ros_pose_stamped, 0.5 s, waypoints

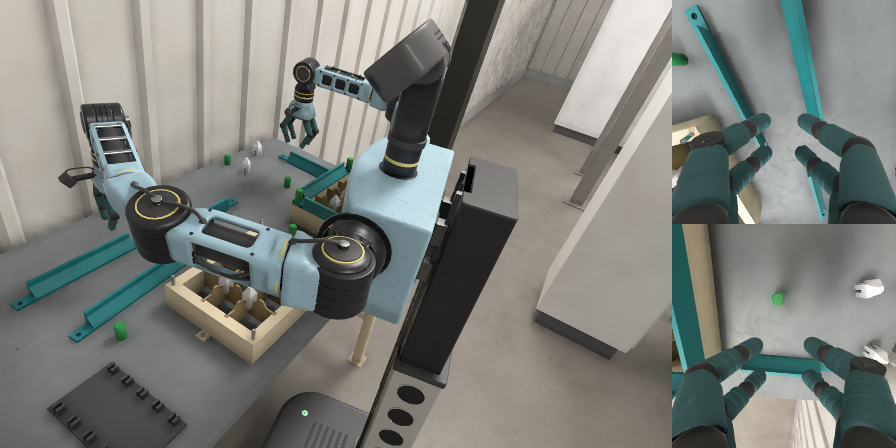R 434 -526 150, 0 0 -100, 99 -14 0, 38, tips 19 -27 131, 19 27 131, -19 26 131, -19 -27 131. L 600 85 150, 0 0 -100, 86 -50 0, 25, tips 19 20 131, 19 -20 131, -19 -20 131, -19 19 131. Base. Camera -6 696 760, 17 -80 -57, -93 -32 17
right_pose: {position: {x: 0.4339, y: -0.5262, z: 0.1502}, orientation: {x: 0.754, y: 0.656, z: -0.001, w: 0.001}}
right_gripper: {position: 0.0376}
right_thumb: {thumb_x: 0.0187, thumb_y: -0.0273, thumb_z: 0.1308}
right_index: {index_x: 0.0186, index_y: 0.0265, index_z: 0.1308}
right_middle: {middle_x: -0.0186, middle_y: 0.0265, middle_z: 0.1307}
right_ring: {ring_x: -0.0186, ring_y: -0.0267, ring_z: 0.1311}
left_pose: {position: {x: 0.5998, y: 0.0846, z: 0.1505}, orientation: {x: 0.867, y: 0.499, z: 0.001, w: 0.000}}
left_gripper: {position: 0.0246}
left_thumb: {thumb_x: 0.0186, thumb_y: 0.0205, thumb_z: 0.1309}
left_index: {index_x: 0.0186, index_y: -0.0204, index_z: 0.1310}
left_middle: {middle_x: -0.0186, middle_y: -0.0199, middle_z: 0.1311}
left_ring: {ring_x: -0.0186, ring_y: 0.0195, ring_z: 0.1313}
base: {forward: 0.0000, left: 0.0000, turn_left: 0.000}

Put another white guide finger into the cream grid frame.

right_pose: {position: {x: 0.4337, y: -0.5251, z: 0.1514}, orientation: {x: 0.754, y: 0.656, z: -0.001, w: 0.001}}
right_gripper: {position: 0.0378}
right_thumb: {thumb_x: 0.0187, thumb_y: -0.0274, thumb_z: 0.1308}
right_index: {index_x: 0.0186, index_y: 0.0267, index_z: 0.1307}
right_middle: {middle_x: -0.0186, middle_y: 0.0266, middle_z: 0.1306}
right_ring: {ring_x: -0.0186, ring_y: -0.0270, ring_z: 0.1311}
left_pose: {position: {x: 0.5994, y: 0.0860, z: 0.1506}, orientation: {x: 0.867, y: 0.499, z: 0.001, w: 0.000}}
left_index: {index_x: 0.0186, index_y: -0.0209, index_z: 0.1314}
left_middle: {middle_x: -0.0186, middle_y: -0.0202, middle_z: 0.1312}
left_ring: {ring_x: -0.0186, ring_y: 0.0193, ring_z: 0.1315}
base: {forward: -0.0070, left: -0.0564, turn_left: 0.132}
